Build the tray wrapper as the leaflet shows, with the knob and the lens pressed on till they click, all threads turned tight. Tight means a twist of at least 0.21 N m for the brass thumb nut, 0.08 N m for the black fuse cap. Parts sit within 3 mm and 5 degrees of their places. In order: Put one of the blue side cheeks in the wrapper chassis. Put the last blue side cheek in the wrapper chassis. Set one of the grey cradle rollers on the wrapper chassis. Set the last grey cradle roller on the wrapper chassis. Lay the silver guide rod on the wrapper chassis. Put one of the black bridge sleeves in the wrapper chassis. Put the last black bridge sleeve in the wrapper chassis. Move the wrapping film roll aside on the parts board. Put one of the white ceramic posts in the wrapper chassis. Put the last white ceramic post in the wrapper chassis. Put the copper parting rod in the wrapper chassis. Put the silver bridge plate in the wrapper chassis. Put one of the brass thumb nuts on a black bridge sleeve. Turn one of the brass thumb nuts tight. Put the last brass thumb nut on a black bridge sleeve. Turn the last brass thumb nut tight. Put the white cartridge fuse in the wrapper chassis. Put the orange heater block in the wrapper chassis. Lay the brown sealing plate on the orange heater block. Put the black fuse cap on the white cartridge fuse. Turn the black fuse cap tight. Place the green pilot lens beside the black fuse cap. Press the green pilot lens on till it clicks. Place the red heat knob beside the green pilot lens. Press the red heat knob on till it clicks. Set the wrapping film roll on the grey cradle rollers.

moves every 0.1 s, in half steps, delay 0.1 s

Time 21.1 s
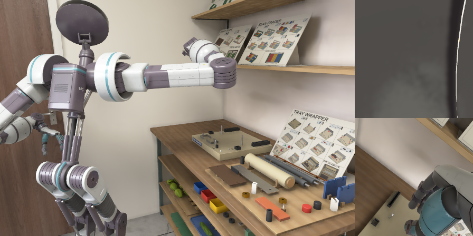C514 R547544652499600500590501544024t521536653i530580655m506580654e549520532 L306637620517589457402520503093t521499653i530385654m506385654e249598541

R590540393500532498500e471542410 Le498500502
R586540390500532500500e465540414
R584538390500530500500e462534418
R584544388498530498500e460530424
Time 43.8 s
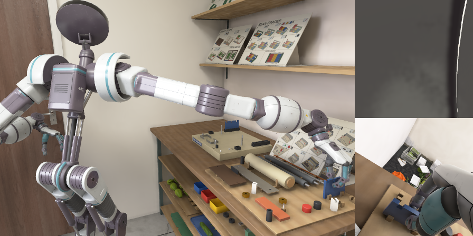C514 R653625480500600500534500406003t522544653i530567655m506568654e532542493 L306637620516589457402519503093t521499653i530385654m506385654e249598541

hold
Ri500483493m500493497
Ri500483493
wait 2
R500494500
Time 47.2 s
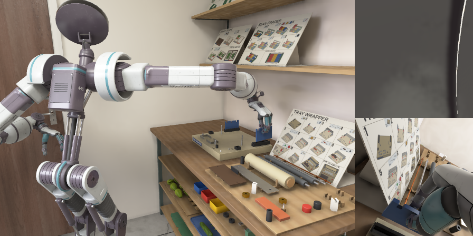C514 R623606605507600502533500406002t521545653i530567655m506569654e550524535 L306637621516589457402519503093t521499653i530385654m506385654e249597541

R493508522
R498504508
hold
hold
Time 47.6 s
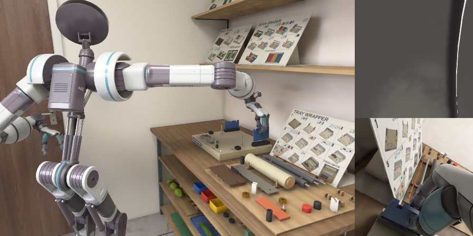C514 R621608610507600503534500406002t521545653i530567655m506569654e551523541 L306637620516589457402519503093t521499653i530385654m506385654e249597541

R500498500500500498500
R500502500500502498500
R500506498
R500508498498504498500
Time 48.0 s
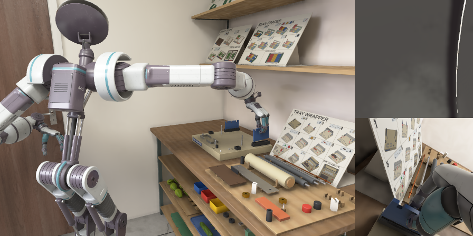C514 R621609610508600503533500405002t521545653i530567655m506569654e551523541 L306637620517589457402520503093t521499653i530385654m506385654e249597541

R500508500498504498500
R500510500
R498510500t503522492m501492496
R498510500
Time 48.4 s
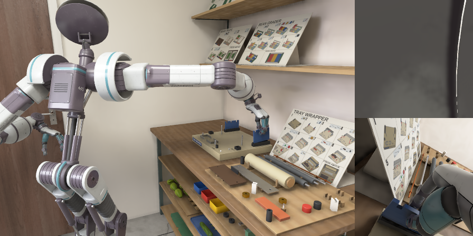C514 R621611609509600502531499405002t521545653i530567655m506569654e551523542 L306637620516589457402519503093t521499653i530385654m506385654e249597541

R498508500
R496506500
R494504498
R496504498500500502500
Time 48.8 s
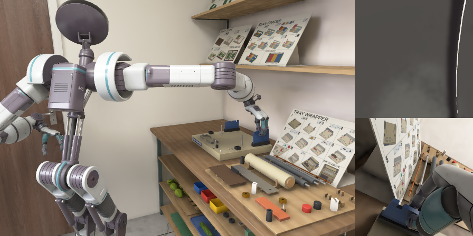C514 R621612609509600502531499405002t522545653i530567655m507569654e551523543 L306637620516589457402519503093t521499653i530385654m506385654e249597541

R500508500500500504500
R504510502498500506500
R506510502498500506500
R506510502498500508500
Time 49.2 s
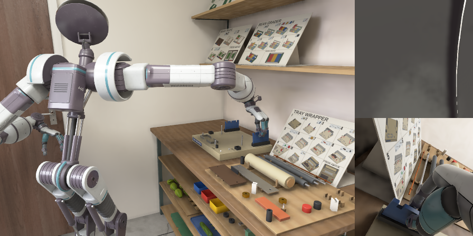C514 R621614609506600501531499405002t522545653i530567655m507569654e551523544 L306637620516589457402519503093t521499653i530385654m506385654e249597541

R506510502498500508500
R504508502498500506500
R502508500
R500506500
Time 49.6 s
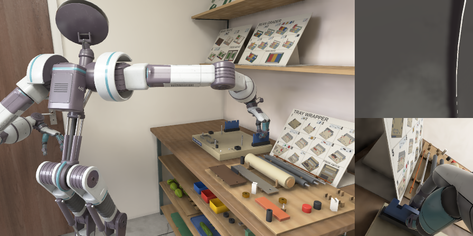C514 R622616610501600499531499405002t522545653i530567655m507569654e551523548 L306637620516589457402519503093t521499653i530385654m506385654e249597541

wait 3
Rt502512496i499491497m500496498
Rt500501500i500499500m500499500
Rt500499500i500501500m500501500
R500504500
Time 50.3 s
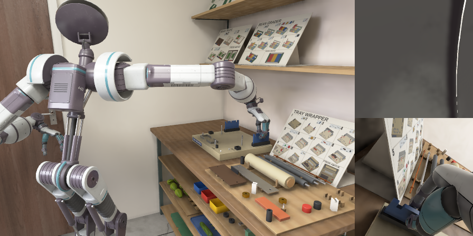C514 R622616610501600499531499405004t522544653i530568655m507569655e551523549 L306637620517589457402520503093t521499653i530385654m506385654e249597541

Rt500499500i500501500m500501500
Ri500501500m500501500
Rt500496500i500504500m500505500
Rt500496499i500505499
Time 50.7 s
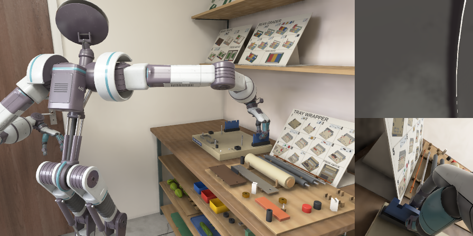C514 R622617610501600499531499405007t521543653i530570655m507571655e551523549 L306637620516589457402519503093t521499653i530385654m506385654e249597541

hold
Rt501500500i500504500
R500498500t500501501i500502500
R500492500m499500500
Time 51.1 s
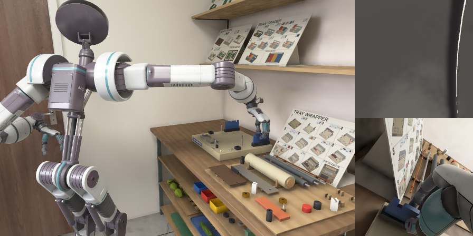C514 R622617610501600499531499405015t522539653i530575655m507575655e551523549 L306637620516589457402519503093t521499653i530385654m506385654e249597541

R500482500
R500472500
R500464498
R500458496498498500500
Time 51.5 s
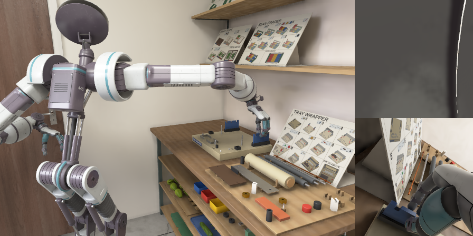C514 R622612610501600499531499405015t521540654i530576655m506575655e551523547 L306637620516589457402520503093t521499653i530385654m506385654e249597541

R501460490496494500500t500497500i499503500m500503500
R501466484492488498500t500494500i499506500m500507500
R504476470488480495500t500492500i500508500m500508500
R504486458484474491500
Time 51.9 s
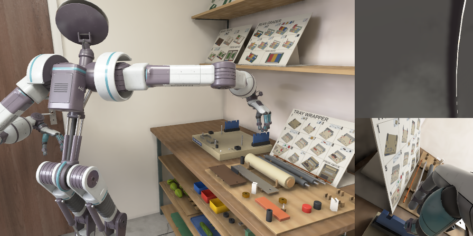C514 R622604607503600495537495407023t521537654i529580654m506580655e551522543 L306637620517589457402520503093t521499653i530385654m506385654e249597541

R503496448483468489500i500503500
R503502444481464489500
R503508440483462489500e478524419
R503512438487460489500e473530408
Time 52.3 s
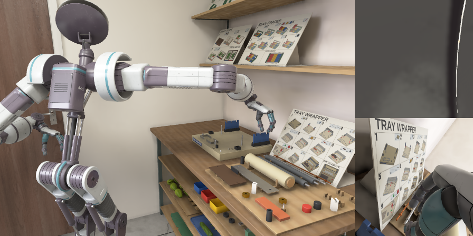C514 R623603595513598484558479421031t521532653i530584655m506584655e549525530 L306637620517589457402520503093t521499653i530385654m506385654e249597541

R506514432490460491500e465530400
R506514430494458494500e456526389
R506520426498456496500e446524385
R506524424502456500500e438524386
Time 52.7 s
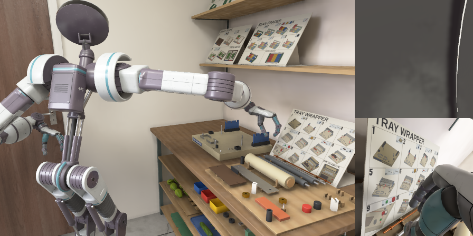C514 R625606581523596483578471445031t521532654i530584654m506584655e541531509 L306637620517589457402520503093t521499653i530385654m506385654e249598541

R506522424504456502500
R506524422504454502500
R508522422504454502500
R508524424504456502500e429500414
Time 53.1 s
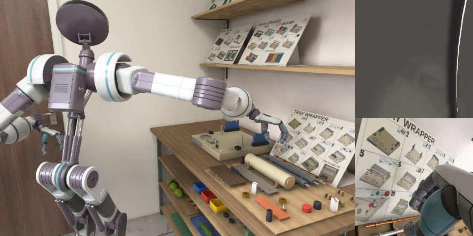C514 R626611565526596492593473473031t521532654i530584654m506584655e528534486 L306637620517589457402520503093t521499653i530385654m506385654e249598541

R508526424502456504500e436496428
R510526426502458508500
R510524432503460514500
R511520441501464520500
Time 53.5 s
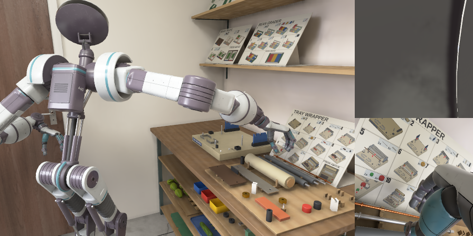C514 R628617550522598499598478504031t521532654i530584654m506584655e515532471 L306637620517589457402520503093t521499653i530385654m506385654e249598541

R513516451499470524500
R514514463497476526500e525432527
R514514469497480526500e525470527
R511516475497484524500e525484527
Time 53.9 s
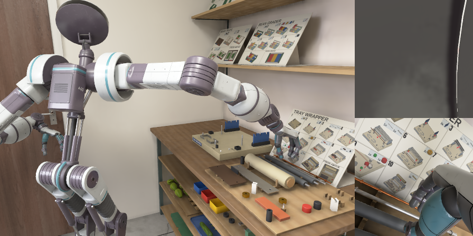C514 R629621539504600500597496525031t521532654i530584654m506584655e517517473 L306637620517589457402520503093t521499653i530385654m506385654e249598541

R507514480495488520500e523492525
R505514488495492514500e517502519
R502512494498496508500
hold
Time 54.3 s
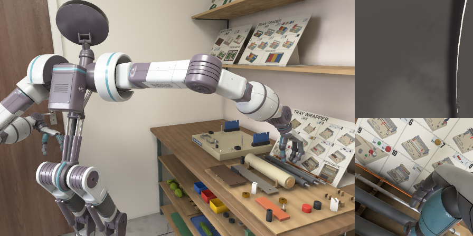C514 R630624536491600497594509533031t521532654i530584655m506584655e522516478 L306637620516589457402519503093t521499653i530385654m506385654e249598541

hold
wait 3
R500502498
hold
hold
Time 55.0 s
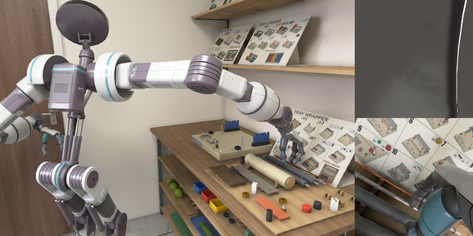C514 R630624535490599497594510533031t521532654i530584655m506584655e522516478 L306637620516589457402519503093t521499653i530385654m506385654e249598541

hold
R500506500
R500516500
R500528500500498500500
R500536500
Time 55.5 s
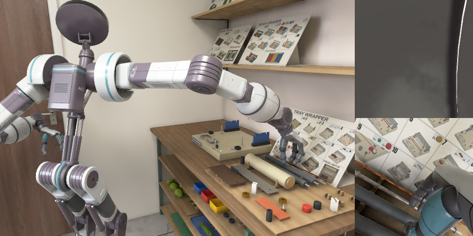C514 R630626535490599497594510533031t521532654i530584654m506584655e522517479 L306637620517589457402520503093t521499653i530385654m506385654e249598541

R500532500
R498522498
R500510500
hold
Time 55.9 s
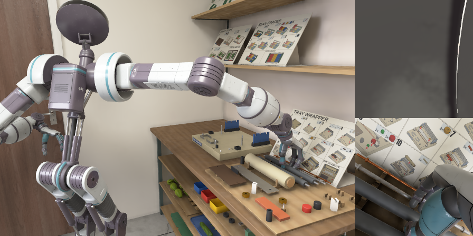C514 R630632535490599497593510534031t521532653i530584654m506584655e524518481 L307637620516589457402519503093t521499653i530385654m506385654e249598541

R500500500
Rt500503500i500499500m500498500
Rt500507500i500495500m500495500
Rm500495500
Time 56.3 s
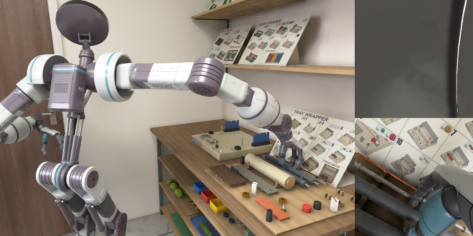C514 R630633535490599497593510534031t521533654i530584654m506583655e524518481 L306637620517589457402520503093t521499653i530385654m506385654e249598541

Rt500506500i500495500m500495500
Rt500501500i501500500m500499500
Rt501512496i500494498m500496498
Rt502522493i500487496m500493497
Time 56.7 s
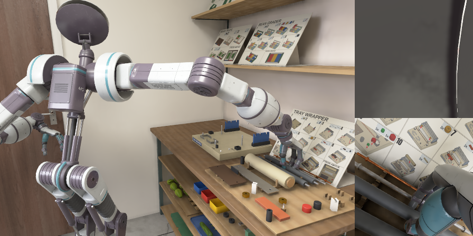C514 R630633535490599497593510534023t521537654i530580655m506580655e524518481 L306637620517589457402520503093t521499653i530385654m506385654e249598541

Rt503530489i499482494m501490496
hold
Ri499482494m501489496
hold
Ri500482494
hold
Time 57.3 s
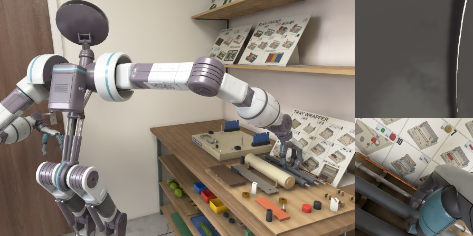C514 R630633535490599497593510534019t521539653i530579654m506579655e524518481 L306637620516589457402519503093t521499653i530385654m506385654e249598541

hold
R500494500
R500486500
R500474500
R498464500
R500454500
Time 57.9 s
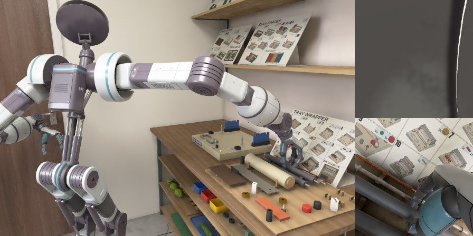C514 R630630535490599497593510534019t521539653i530579654m506579655e524517480 L307637620516589457402519503093t521499653i530385654m506385654e249598541

R500448500e485490483
R500446504e483490483
R497446512
R494448528500500500500
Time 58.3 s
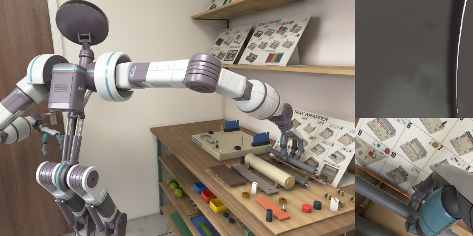C514 R630619536491600497594510534019t521539653i530579654m506579655e521515477 L306637620516589457402519503093t521499653i530385654m506385654e249598541

R493448550
R490452576500500498500
R489454594e517490521
R488460606500500498500e523498527
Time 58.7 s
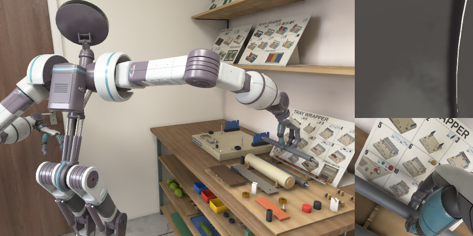C514 R629608546492600497594509534019t521539653i530579654m506579655e521510478 L306637620516589457402519503093t521499653i530385654m506385654e249598541

R488466612502500498500e528500534
R486478615502500498500e532504540
R486486617e536510546
R484494619500500498500e537512552
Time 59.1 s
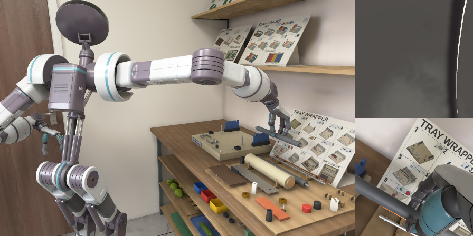C514 R626601569493600498594507534019t521539653i530579654m506579655e527510485 L306637620516589457402519503093t521499653i530385654m506385654e249598541

R486496619500500496500e537516554
R484498619502500496500e537522556
R486496619
R486502617500500498500
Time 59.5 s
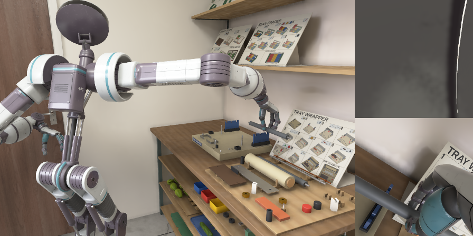C514 R623600595495600498594505534019t521539653i530579654m506579655e535514497 L306637620516589457402519503093t521499653i530385654m506385654e249598541

R486504617500500496500
R486504619
R484504619502498496500
R484506615
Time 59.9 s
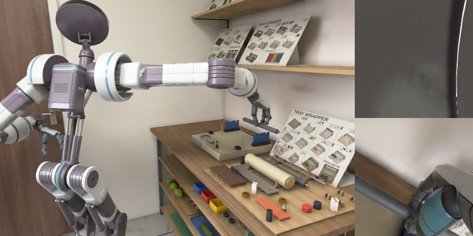C514 R620601621497600499594503533019t521539653i530579654m506579655e543519514 L306637620516589457402519503093t521499653i530385654m506385654e249598541

R486510607500500496500
R489512592
R490514570
R494512542502500498500
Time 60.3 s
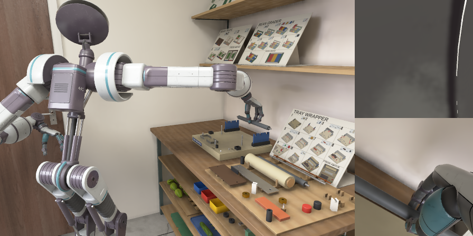C514 R617603645499600499594501534019t521539653i530579654m506579655e549524531 L306637620516589457402519503093t521499653i530385654m506385654e249598541

R497508520
R500504506
hold
R500498500
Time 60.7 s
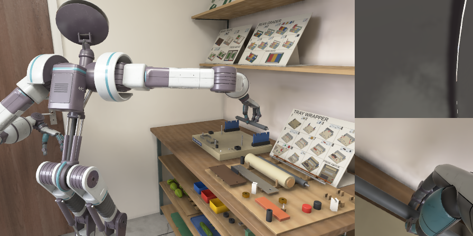C514 R617606651500600500594501534019t521539653i530579654m506579655e550526536 L306637620516589457402519503093t521499653i530385654m506385654e249598541

hold
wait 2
R500502500
R500506498
R500510498
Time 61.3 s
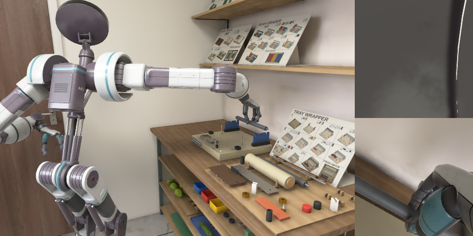C514 R617606651500600500594500534019t521539653i530579654m506579655e550526536 L306637620516589457402519503093t521499653i530385654m506385654e249598541

R500510498
R498510500
R498508500t504528490m500489495
R500508500
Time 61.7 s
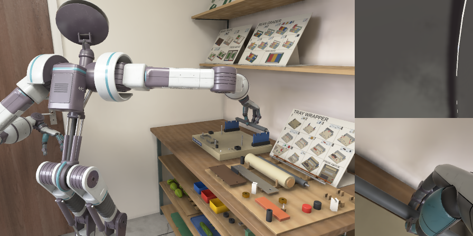C514 R617608651500600500594500534019t522539653i530579654m506579655e550527537 L306637620516589457402519503093t521499653i530385654m506385654e249598541

R500510498
R500510500
R500508500
R500508500
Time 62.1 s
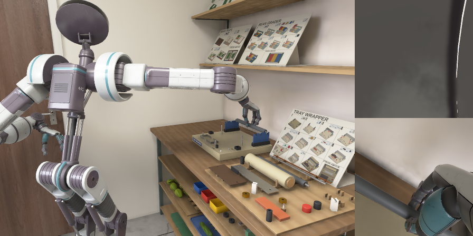C514 R617611651500600500594500534019t522539653i530578654m506579654e550527537 L306637620516589457402519503093t521499653i530385654m506385654e249598541

R500510500
R500510500
R500508500498502500500
R500504500
